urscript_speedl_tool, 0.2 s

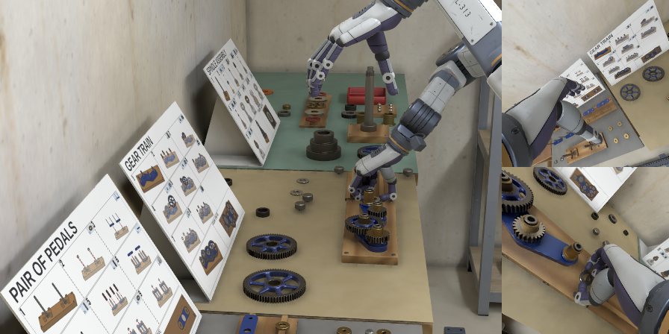R 263 713 1768, 0 100 0, -100 0 4, 17, tips 17 21 107, 18 63 108, 6 44 71, -10 40 63, -21 39 57. L 152 310 1244, 0 100 0, 99 0 -14, 96, tips 15 12 123, 21 -106 124, 4 -106 125, -13 -107 122, -28 -104 102. Base. Camera 727, -1 33 94, 100 2 0

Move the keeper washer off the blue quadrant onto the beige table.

speedl(in_tool([0.003, 0.001, -0.027, 0.00, 0.00, 0.00]), a=5) # right
rq_move(216) # right
set_thumb([0.000, -0.006, -0.002]) # right
set_index([0.000, 0.000, 0.000]) # right
set_middle([0.000, 0.000, -0.012]) # right
set_ring([0.000, 0.000, -0.009]) # right
set_little([0.000, 0.000, 0.000]) # right
speedl(in_tool([0.000, 0.000, 0.000, 0.00, 0.00, 0.00]), a=5) # left
rq_move(0) # left
set_thumb([0.000, 0.000, 0.000]) # left
set_index([0.000, 0.000, 0.000]) # left
set_middle([0.000, 0.000, 0.000]) # left
set_ring([0.000, 0.000, 0.000]) # left
set_little([0.000, 0.000, 0.000]) # left
set_base([0.000, 0.000, 0.00])
